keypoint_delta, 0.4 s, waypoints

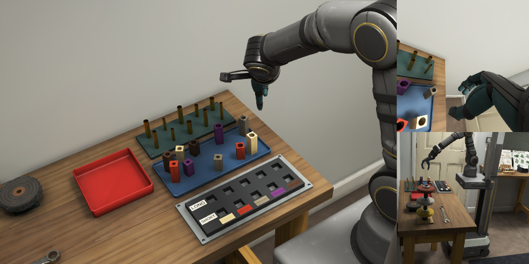R 88 719 910, 0 100 -1, 19 1 98, 38, tips 13 13 105, 20 62 105, 5 63 105. Base. Camera 1673, -6 67 74, 100 8 0

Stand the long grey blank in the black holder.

R459555520483502513517500490t500502500i500501500m500499500 B500500500
